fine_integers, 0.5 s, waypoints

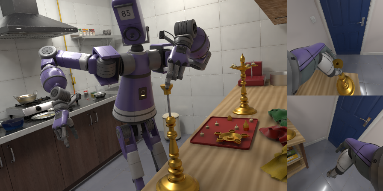R 202 -456 172, 15 21 -97, 82 -57 0, 52, tips 15 1 124, 15 93 125, 7 43 75, -10 40 66. L 548 -166 388, -19 -28 -94, -81 58 -1, 22, tips 20 -21 124, 19 -72 125, 6 -45 63, -10 -43 56. Base. Camera 1151 -591 505, -86 46 -19, 49 86 -12
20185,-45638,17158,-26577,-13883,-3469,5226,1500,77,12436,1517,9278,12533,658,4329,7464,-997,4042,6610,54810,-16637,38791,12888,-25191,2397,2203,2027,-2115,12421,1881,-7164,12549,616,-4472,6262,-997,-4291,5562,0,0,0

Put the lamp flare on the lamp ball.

20176,-45648,17171,-26577,-13885,-3469,5195,1515,69,12504,1506,9276,12544,659,4331,7474,-996,4042,6620,54774,-16593,34092,12885,-25190,2401,698,2293,-5717,11122,2018,-3692,11198,615,-4496,6327,-995,-4294,5555,-1,-11,-1
